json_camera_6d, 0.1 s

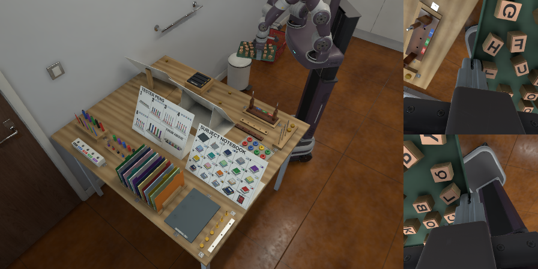R 412 -605 1916, 4 64 77, 28 -74 61, 3. L 357 -483 1816, 3 63 77, 27 -75 60, 3. Base. Camera 1420, -3 -64 -77
{"right": {"position": [0.412, -0.605, 1.916], "rotation": [-0.961, -0.189, 0.204, 0.275, -0.743, 0.610], "gripper": 0.003}, "left": {"position": [0.357, -0.483, 1.816], "rotation": [-0.962, -0.194, 0.193, 0.273, -0.749, 0.604], "gripper": 0.003}, "base": [0.000, 0.000, 0.000]}

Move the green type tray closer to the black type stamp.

{"right": {"position": [0.411, -0.606, 1.917], "rotation": [-0.960, -0.192, 0.204, 0.278, -0.742, 0.610], "gripper": 0.000}, "left": {"position": [0.357, -0.484, 1.816], "rotation": [-0.962, -0.195, 0.191, 0.272, -0.749, 0.604], "gripper": 0.000}, "base": [0.045, -0.046, 0.038]}
